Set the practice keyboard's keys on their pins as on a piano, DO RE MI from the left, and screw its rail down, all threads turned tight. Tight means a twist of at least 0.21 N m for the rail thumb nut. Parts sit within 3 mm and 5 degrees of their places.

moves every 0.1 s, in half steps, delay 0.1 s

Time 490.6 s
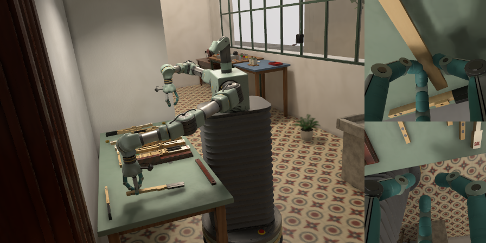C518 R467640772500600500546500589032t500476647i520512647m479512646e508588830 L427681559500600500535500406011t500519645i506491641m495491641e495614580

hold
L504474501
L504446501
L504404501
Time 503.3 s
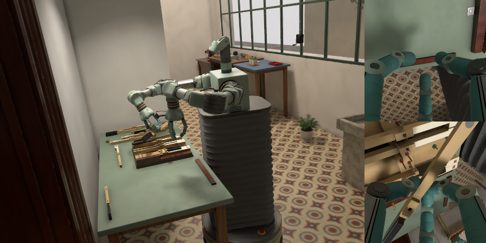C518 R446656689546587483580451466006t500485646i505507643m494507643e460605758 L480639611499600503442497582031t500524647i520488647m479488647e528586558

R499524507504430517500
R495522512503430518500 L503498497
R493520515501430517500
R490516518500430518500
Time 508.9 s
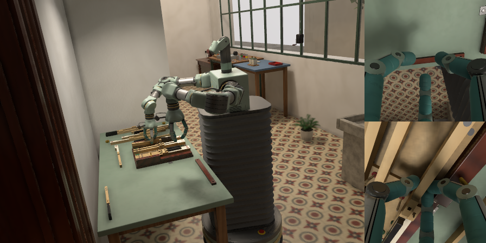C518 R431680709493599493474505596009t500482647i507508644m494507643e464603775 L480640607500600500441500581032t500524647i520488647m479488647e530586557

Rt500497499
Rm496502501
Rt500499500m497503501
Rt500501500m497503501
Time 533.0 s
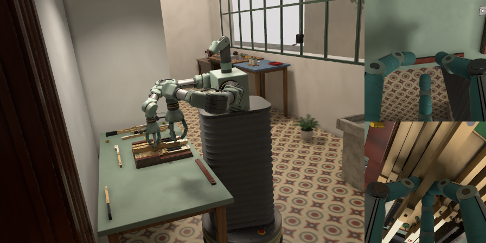C518 R441675672499600496475504597007t500485646i505508643m495507643e461601742 L480640607500600500441500581032t500524647i520488647m479488647e529586558

R503496503499502502500
hold
R502500504
R502504504
R503508503499500502500
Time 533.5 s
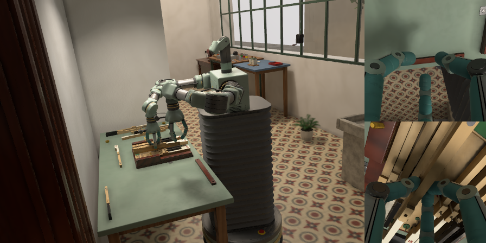C518 R441675672498600495476504597007t500485646i505508643m495507643e461602742 L480640607500600500441500581032t500524647i520488647m479488647e529586558

R503510503
R503510503
R503510503499500502500
R502510501499500504500
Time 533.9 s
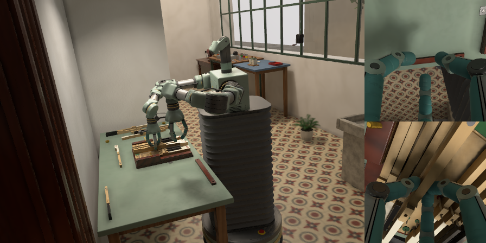C518 R441676672497600495476504597007t500485646i505508643m495507643e461603742 L480640607500600500441500581032t500524647i520488647m479488647e529586558

R502512501
R502512501
R503512503
R503508503499500502500
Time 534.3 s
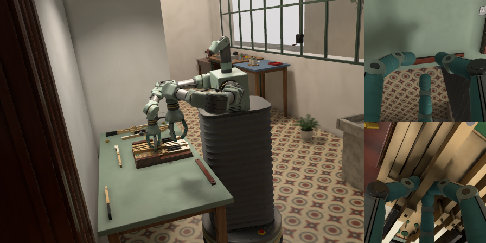C518 R441679672496600494476504597007t500485646i505507643m495507643e461604742 L480640607500600500441500581032t500524647i520488647m479488647e529586558

hold
hold
hold
hold
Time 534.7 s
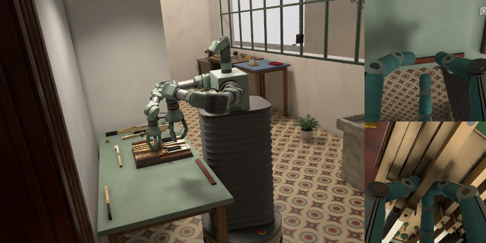C518 R441680672495600494476505597007t500485646i505508643m495507643e461605743 L480640607500600500441500581032t500524647i520488647m479488647e529586558

hold
R502498504
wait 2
Rt500521488i483486486m518486485
Rt500511494i494493495m507492494
Rt500499500i508501502m492501502
Rt500494501i513504504m487504504
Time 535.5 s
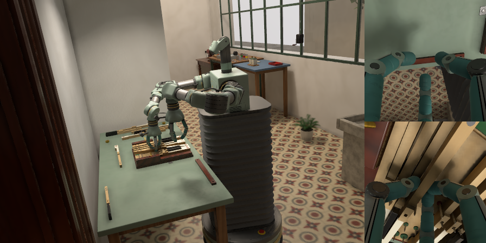C518 R441680672495600494476505597007t500484646i506508643m494508643e461605743 L480640607500600500441500581032t500524647i520488647m479488647e529586558

Rt500494501i513504504m486504504
Rt500494501i512503503m486503503
Rt500497500i504501501m487503503
Rt500499500m486503503
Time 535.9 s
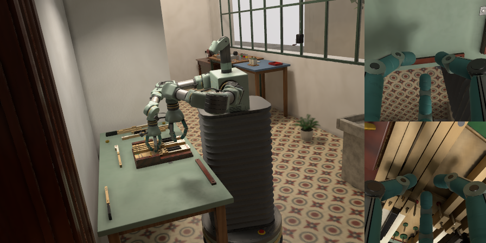C518 R441680672495600494475505597024t500477647i519511647m487509645e461605743 L480640607500600500441500581032t500524647i520488647m479488647e529586558

Rt500501500i499499500m487504503
Rm490506503
Rt500501500m492506503
Rt500501500m496505502
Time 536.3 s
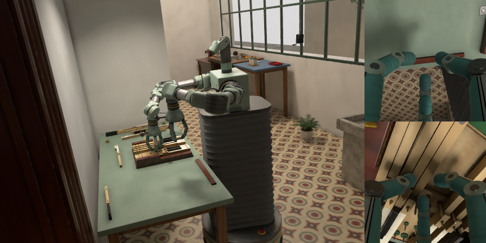C518 R441680672495600494476505597031t500478647i519511647m476510647e461605743 L480640607500600500441500581032t500524647i520488647m479488647e529586558

hold
Rm501504501
R502496504t500498500i502501500m500505500
R502476504t500497500m501505500
R501452508500502500500t500497500m502506500
R495422527500512500500m502506500
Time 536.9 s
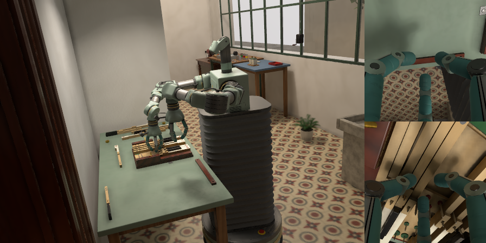C518 R441680672495600494476505597033t500477647i520511647m475511648e461605743 L480640607500600500441500581032t500524647i520488647m479488647e529586558

R491408550500526500500m503504499
R487424578500550500500m502498499
R483450601501572498500m502496499
R480478614503588497500
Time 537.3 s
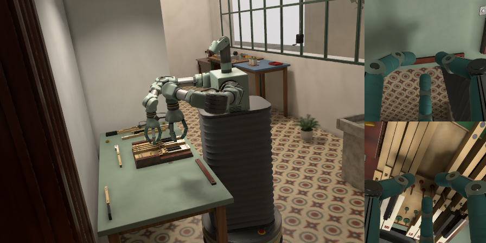C518 R440667678494600495488505599034t500475647i521512647m478516647e460596749 L480640607500600500441500581032t500524647i520488647m479488647e529586558

R477490617503596497500m501497500
R478496615501598498500
R480498614500600497500
R480500614500600497500
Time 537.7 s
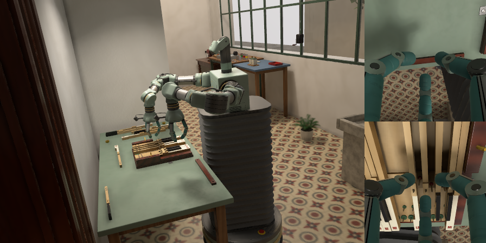C518 R436665697494600499538503592032t500475647i521512647m479512647e461595764 L480640607500600500441500581032t500524647i520488647m479488647e530586558

R478500615500600497500
R478500615500598497500
R478500615500598497500
R478500615500598497500e526524572
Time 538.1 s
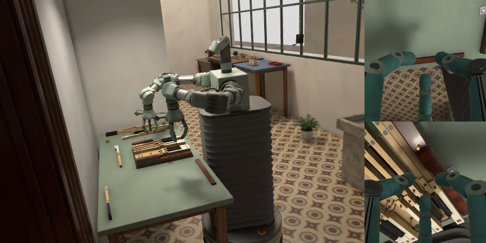C518 R432665715496600501581503558032t500475647i521512647m479512647e464597778 L480640607500600500441500581032t500524647i520488647m479488647e530586558

R478500615498598499500e528522569
R478500615498598499500e530522567
R480502617498600499500
R478500615498600499500
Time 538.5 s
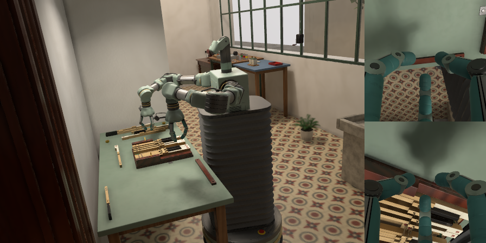C518 R428665734498600502600502506032t500475647i521512647m479512647e469600790 L480640607500600500441500581032t500524647i520488647m479488647e530586557

R478500615498598499500
R478500615498598499500
R478500615497598500500
R478504615499598502500
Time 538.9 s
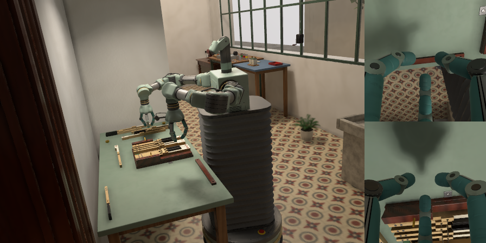C518 R424666752500600502588501452032t500475647i521512647m479512647e475603800 L480640607500600500441500581032t500524647i520488647m479488647e530586557

R480512614499596502500
R481528612499590502500
R481544602499578502500
R488552576500554500500
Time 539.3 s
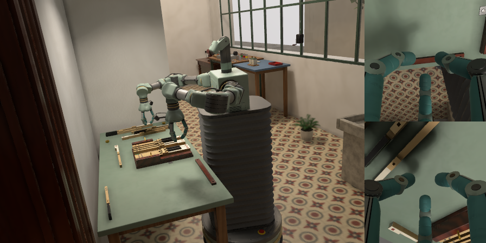C518 R420668771500600500550500413032t500475647i521512647m479512647e480605808 L480640607500600500441500581032t500524647i520488647m479488647e530586557

R492548546
R497532519
hold
hold
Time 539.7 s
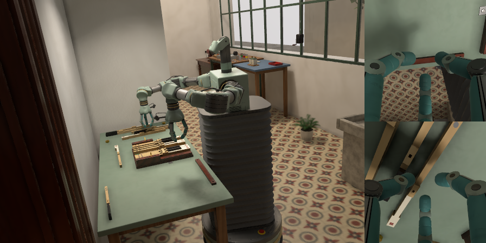C518 R418676781501600500528500404032t500475647i521512647m479512647e482610810 L480640608500600500441500581032t500524647i520488647m479488647e530586558

R503498500
hold
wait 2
R503498500499502502500
hold
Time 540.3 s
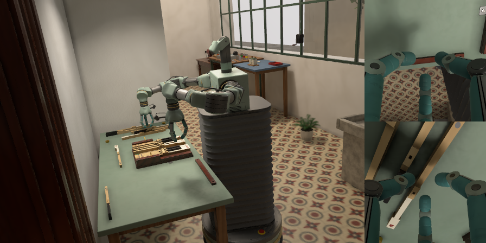C518 R418676781500600500528500404032t500475647i521512647m479512647e482611810 L480640608500600500441500581032t500524647i520488647m479488647e530586558

hold
R501496498500500500500
hold
hold
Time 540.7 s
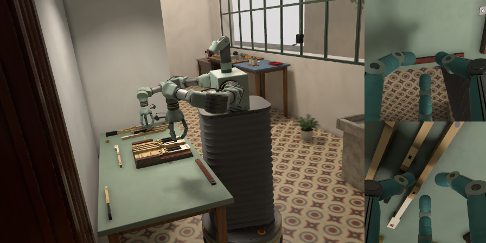C518 R418676781500600500528500404032t500475647i521512647m479512647e482611810 L480640608500600500441500581032t500524647i520488647m479488647e530586558

hold
hold
R504506498
R505518494
R506536492
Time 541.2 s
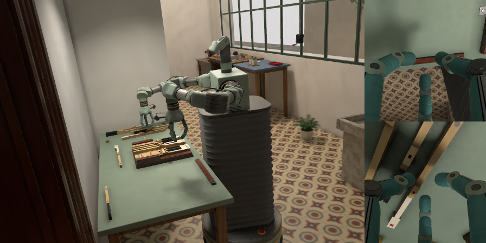C518 R418676781500600500528500404032t500475647i521512647m479512647e482611810 L480640607500600500441500581032t500524647i520488647m479488647e530586558

R506548490
R505556494
R504556495
R503546500
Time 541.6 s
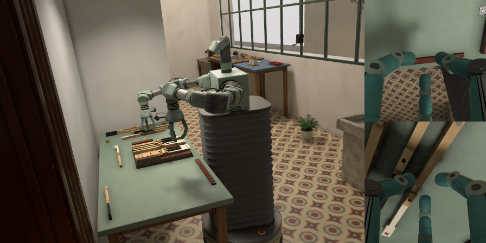C518 R419684779500600500528500404032t500475647i521512647m479512647e482615809 L480640607500600500441500581032t500524647i520488647m479488647e530586558

R503532500
R503516500
R503506500
hold
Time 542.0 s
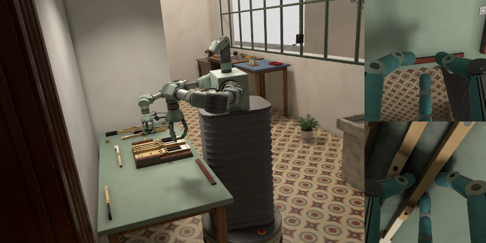C518 R419690779500600500528500404032t500476646i521512647m479512647e482618808 L480640607500600500441500581032t500524647i520488647m479488647e530586558

Rt500504500i496498500m504498500
Rt500511500i490494500m510494500
Rt500506498i491495496m510495496
Rt500517492i478488487m522487487
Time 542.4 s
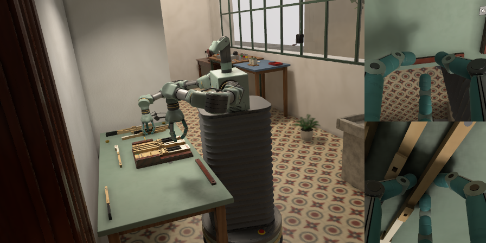C518 R419691779500600500528500404025t500480647i518510647m482510647e482619808 L480640607500600500441500581032t500524647i520488647m479488647e530586558

Rt500524485i471483477m529483477
Rt500526484i473483477m527483477
R503492500t500526484i478484481
R502478501t500526484i478483480m523483479
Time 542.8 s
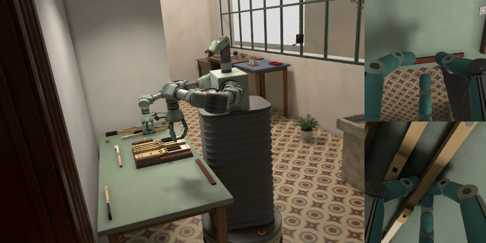C518 R419691779500600500528500404006t500484645i505507641m495507642e482619808 L480640607500600500441500581032t500524647i520488647m479488647e530586558

R502458501
R502442501
R503438500
R503454500
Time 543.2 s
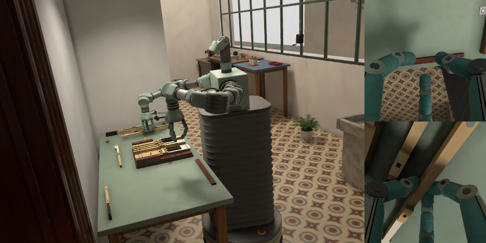C518 R419686779500600500528500404006t500484645i505507641m495507642e482616809 L480640608500600500441500581032t500524647i520488647m479488647e530586558

hold
hold
hold
hold
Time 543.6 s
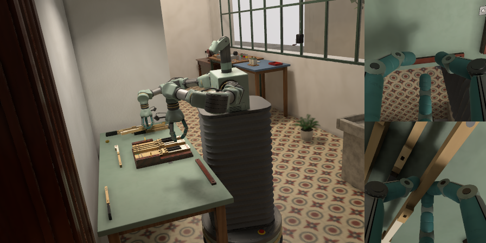C518 R419681779500600500528500404006t500484645i505507641m495507642e482613809 L480640607500600500441500581032t500524647i520488647m479488647e530586558

R501474498500498500500
R503450497500492500500
R503424490502470501500
R507416480502448501500
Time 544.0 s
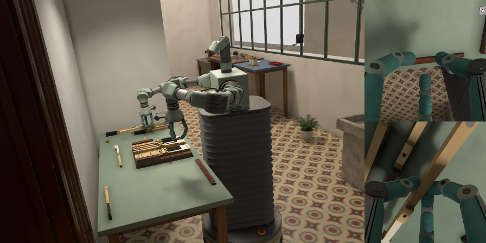C518 R419677779500600500530500405006t500484645i505507641m495507642e482612809 L480640608500600500441500581032t500524647i520488647m479488647e530586558

R510426467502430501500
R510444454501420498500
R514466444501418498500
R513480435501418498500
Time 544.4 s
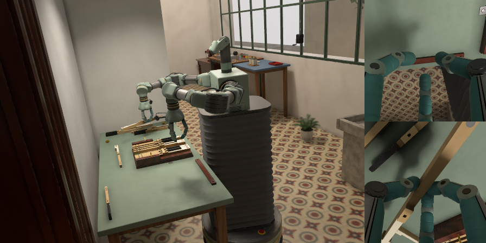C518 R420666773500600501563501423006t500484645i505507641m495507642e481604809 L480640607500600500441500581032t500524647i520488647m479488647e530586558

R516490432500418500500
R516494432500418500500
R516496432500418500500
R516498432502418501500
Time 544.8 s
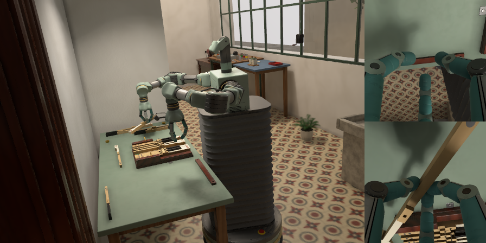C518 R422664762500600501591501459006t500484645i505507641m495507642e478601805 L480640607500600500441500581032t500524647i520488647m479488647e530586558

R516496432500418503500
R516496432500418503500
R514496434499418502500
R516498432500418500500
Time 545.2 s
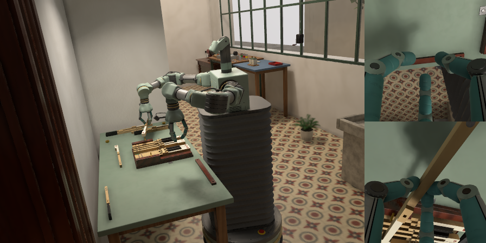C518 R424664751498600501600502505006t500484645i505507641m495507642e475600801 L480640607500600500441500581032t500524647i520488647m479488647e530586558

R514498434500418500500
R516498432500418500500
R514496434499418502500
R514496434499418502500
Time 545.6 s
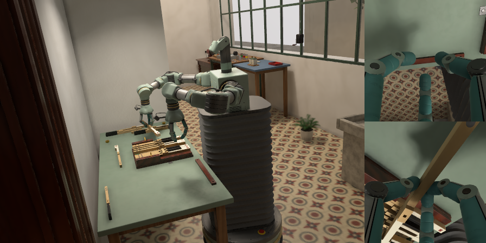C518 R426664740498600501587502549006t500484645i505507641m495507642e472598795 L480640607500600500441500581032t500524647i520488647m479488647e530586558

R514496434499418502500
R514498434499416502500
R517498433499416502500
R516498435499418502500
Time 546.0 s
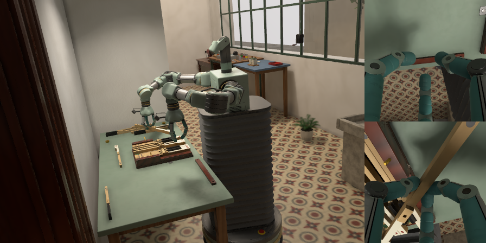C518 R428664727497600499550502586006t500484645i505507641m495507642e468596787 L480640607500600500441500581032t500524647i520488647m479488647e530586558

R514496434499418502500
R516498432499418502500
R515500429499418502500
R515508429499422502500
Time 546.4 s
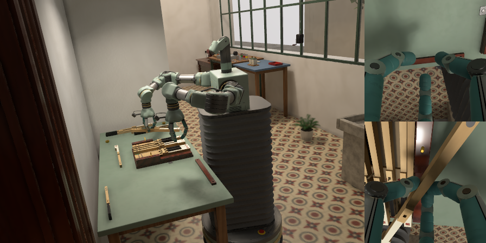C518 R431664716497600497506503600006t500484645i505507641m495507642e465594779 L480640607500600500441500581032t500524647i520488647m479488647e530586558

R514528434499436502500
R512548442500454500500
R511554462
R507546482
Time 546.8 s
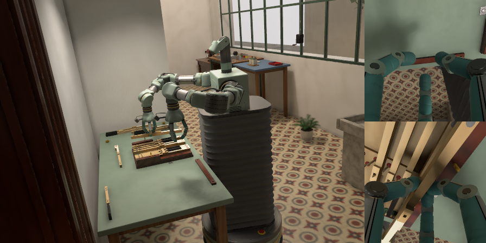C518 R432669707498600497477503597006t500484645i505507641m495507642e463596773 L480640607500600500441500581032t500524647i520488647m479488647e530586558

R505528497
hold
hold
hold
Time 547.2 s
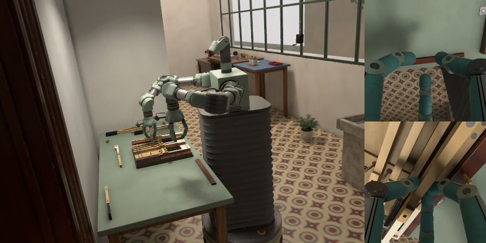C518 R433674705498600497475503597006t500484645i505507641m495507642e462600770 L480640607500600500441500581032t500524647i520488647m479488647e530586558

hold
R500498503
R499500504
R499502504
R500504503
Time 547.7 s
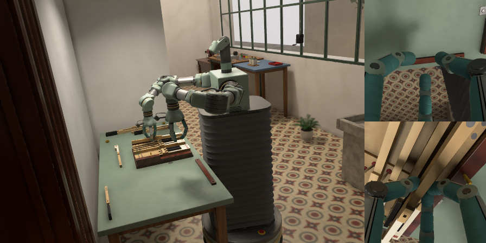C518 R432675705498600497475503597006t500484645i505507641m495507642e462600770 L480640607500600500441500581032t500524647i520488647m479488647e530586558

R502506501499498502500
R502508501
R503510503497500503500
R503510503
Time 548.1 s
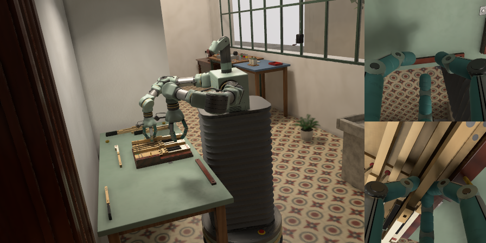C518 R432676705498600496475503597006t500484645i505507641m495507642e462601770 L480640607500600500441500581032t500524647i520488647m479488647e530586558

R503512503499500504500
R503512503499500504500
R503512503
R502510501
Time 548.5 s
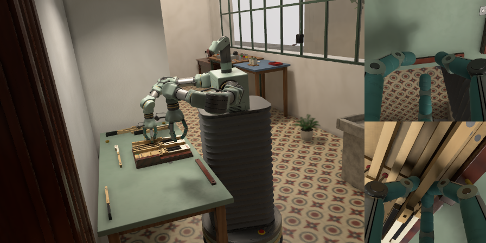C518 R432679705496600496475503597006t500484645i505507641m495507642e462602771 L480640607500600500441500581032t500524647i520488647m479488647e530586558

R502506501499500502500
hold
hold
hold
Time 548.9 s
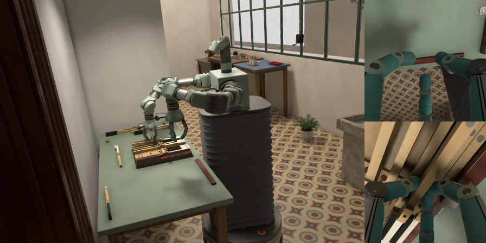C518 R432680705495600495475504597006t500484645i505507641m495507642e463604771 L480640607500600500441500581032t500524647i520488647m479488647e530586558

hold
hold
R502498504
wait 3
Rt500520489i483487486m518487485
Rt500507497i494495496m507495496
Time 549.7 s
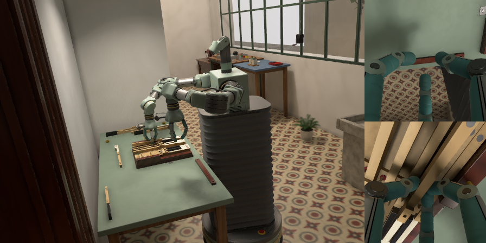C518 R432680706495600495475504597006t500484645i505507641m495507642e463604771 L480640607500600500441500581032t500524647i520488647m479488647e530586558

Rt500499500i501500500m499500500
Rt500498500i502501500m498501500
Rt500498500
hold
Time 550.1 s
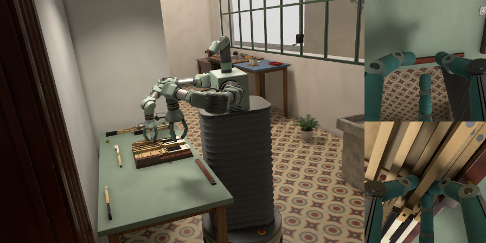C518 R432680706495600495475504597011t500481646i507508642m493508643e463604772 L480640607500600500441500581032t500524647i520488647m479488647e530586558

hold
Rt500500499
hold
Rt500501500i504501501m496502501
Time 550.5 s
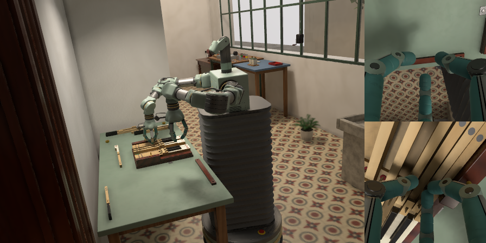C518 R432680706495600495475504597012t500481645i507508642m492508642e463604772 L480640607500600500441500581032t500524647i520488647m479488647e530586558

Rt500499501i507502503m493502503
Ri508502504m491502504
Rm491502504
Rm490503504
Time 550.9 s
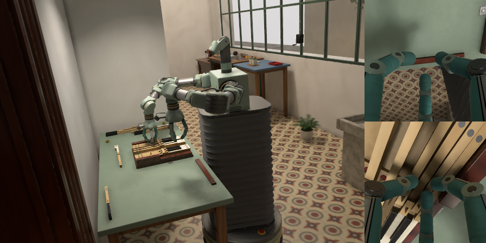C518 R432680705495600495475504597017t500480646i514510645m490509643e463604771 L480640607500600500441500581032t500524647i520488647m479488647e530586558

R505488504t500497500i503502500m487504503
R505468504m486505504
R504442514500508500500i502501500m485505504
R504418532500522500500m488504503
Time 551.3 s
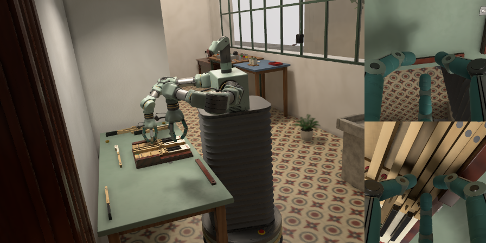C518 R432678706495600495475504597027t500478646i517511645m481512646e463603772 L480640607500600500441500581032t500524647i520488647m479488647e530586558

R500414555500544500500t500499501i502500501m499500500
R499436575501568498500m504499499
R497462587501584498500i502501501m505498499
R496484591501594498500i502501500
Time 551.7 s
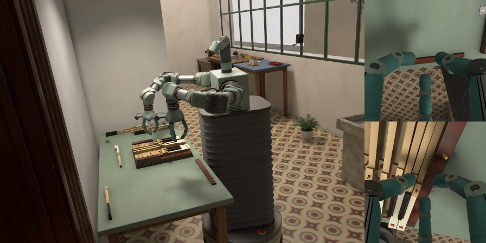C518 R432666714494600497500503600032t500476647i519511646m477513647e465595778 L480640607500600500441500581032t500524647i520488647m479488647e530586558

R496494591500596497500
R498498592500598497500i501500500
R498500592500598497500
R498500592500598497500
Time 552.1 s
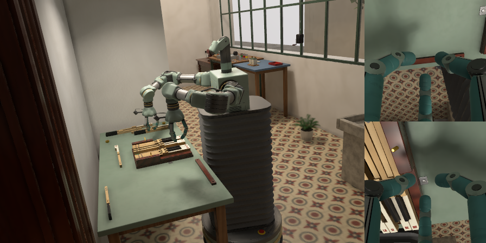C518 R431665729495600500552503585032t500476647i520512646m479512647e469595788 L480640607500600500441500581032t500524647i520488647m479488647e530586558

R496500594500598497500
R496500594500596497500
R498500592500596497500
R496500591498596499500
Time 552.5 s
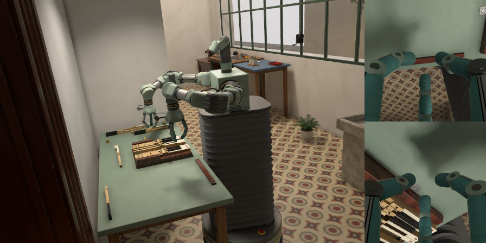C518 R430665746497600502592502539032t500476647i521512646m479512647e475598800 L480640607500600500441500581032t500524647i520488647m479488647e530586557

R496500591498598499500
R496500594498598499500
R498500592498598499500
R498500592500596500500
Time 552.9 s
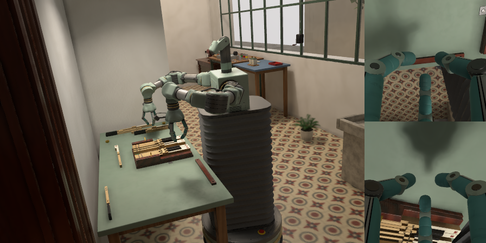C518 R429665759499600502600501492032t500476647i521512646m479512647e479600806 L480640607500600500441500581032t500524647i520488647m479488647e530586557

R498500592500596500500
R498500592499596502500
R496504591497598500500
R497510590497598500500
